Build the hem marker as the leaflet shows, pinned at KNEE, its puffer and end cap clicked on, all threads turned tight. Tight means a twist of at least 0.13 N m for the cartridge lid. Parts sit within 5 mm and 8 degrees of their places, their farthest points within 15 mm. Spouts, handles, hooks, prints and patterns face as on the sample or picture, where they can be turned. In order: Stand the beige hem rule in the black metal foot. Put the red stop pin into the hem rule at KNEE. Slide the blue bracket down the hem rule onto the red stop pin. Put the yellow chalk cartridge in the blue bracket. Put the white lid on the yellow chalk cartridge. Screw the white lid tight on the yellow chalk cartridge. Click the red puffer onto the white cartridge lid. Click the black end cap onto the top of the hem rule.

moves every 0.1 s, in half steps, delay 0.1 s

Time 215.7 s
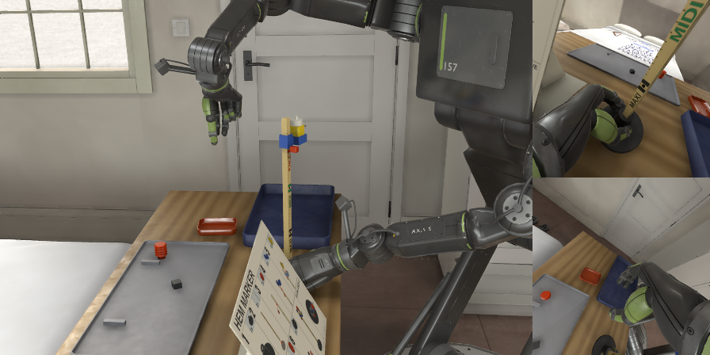C521 R469599583500600500514500599049t514514624i524578625m506579625r490540566l478539560e499527617 L508670553461562568587500550030t515476624i523433625m506431625r490457556l478458551e606613498

R457546507500462500500
R458546504500462500500
R458548504500460500500
R461548505500460500500e500518516
R459550506500460500500e501524521
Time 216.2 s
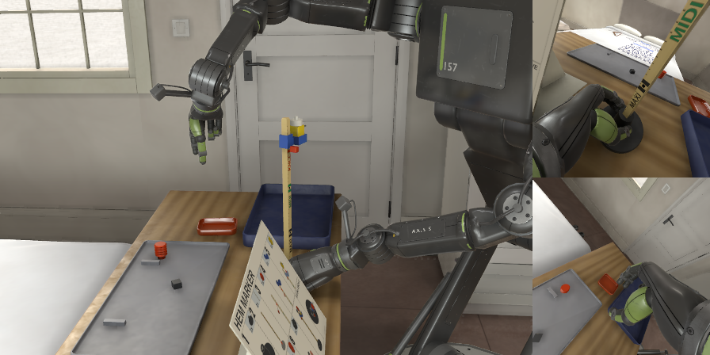C521 R458611585500600501477499597049t515514624i524578625m506579625r490540566l478539560e498532617 L508670552461562568587500550030t515476624i523433625m506431625r490457556l478458551e606613498

R458548504500462500500e502528522
R458548504500462500500e502522520
R461550505500462500500
R463550504500460500500e502518522
R463550501498462501500e505528525
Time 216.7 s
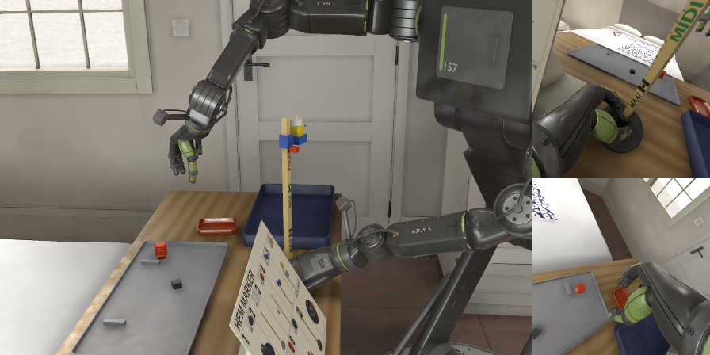C521 R448623586500600501444499583049t515514624i524578625m506579625r490540566l478539560e498540620 L508670552461562568587500550030t515476624i523433625m506431625r490457556l478458551e606613497

R465554500498462501500
R467556499499460498500
R468554498500460500500
R468556498500462500500
R468556498499462498500
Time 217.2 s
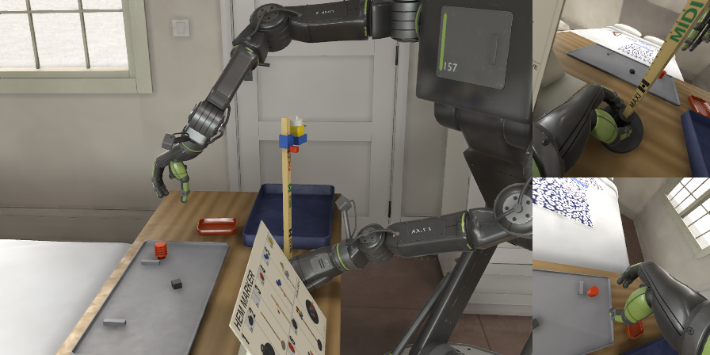C521 R440636586500600500418500557049t515514624i524578625m506579625r490540566l478539560e499548622 L508670552461562568587500550030t515476624i523433625m506431625r490457556l478458551e606613497

R468556498499462498500
R468556498500462500500 Lt501468490
R471556499500464500500
R472556500500468500500e507530503
R477558500500476500500e507536500
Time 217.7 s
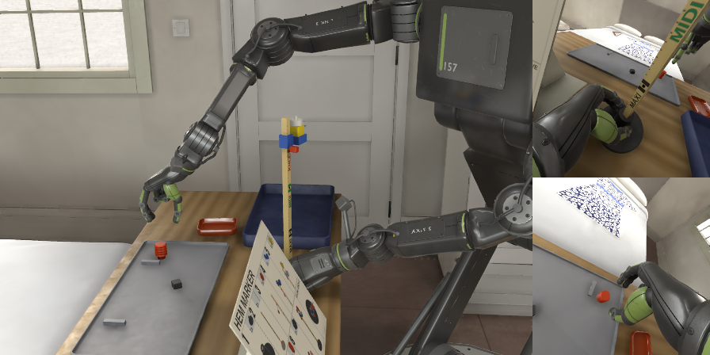C521 R433650585500600500403500526049t515514624i524578625m506579625r490540566l478539560e499556620 L508670552461562568587500550030t515477624i523433625m506431625r490457556l478458551e606613497

R484556500500486500500e506530494
R490546499e505516492
R491532501
R493520500
hold
